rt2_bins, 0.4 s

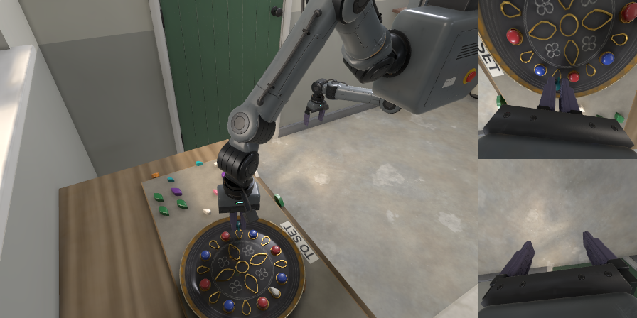R 528 -81 577, 0 0 -100, 0 100 0, 94. L -84 721 837, 0 0 -100, 37 93 1, 13. Base. Camera -474 922 1410, 68 -36 -64, -47 -88 -1

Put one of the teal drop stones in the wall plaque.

0 128 128 128 128 128 128 0 124 128 124 127 127 123 226 128 128 128
